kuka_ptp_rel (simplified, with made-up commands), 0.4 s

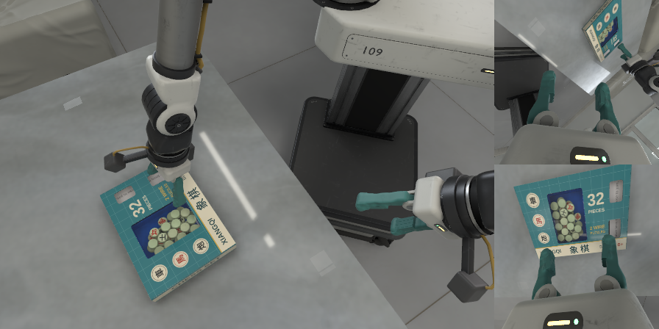R joints 32 50 -3 112 15 3 -14, 399 -419 156, 21 -17 -96, -57 -82 2, 72. L joints -1 37 22 109 40 35 -20, 417 -64 285, -8 -57 -82, -6 -82 57, 61. Torso joints 480. Camera 612 -203 696, -47 -13 -87, -26 97 0

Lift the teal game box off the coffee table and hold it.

R: PTP_REL {A1 -0.78, A2 14.43, A3 0.51, A4 -11.85, A5 3.12, A6 -5.15, A7 3.81}
L: PTP_REL {A1 12.12, A2 15.85, A3 7.06, A4 -5.48, A5 6.09, A6 4.17, A7 -19.15}
L: GRIP(60.0)
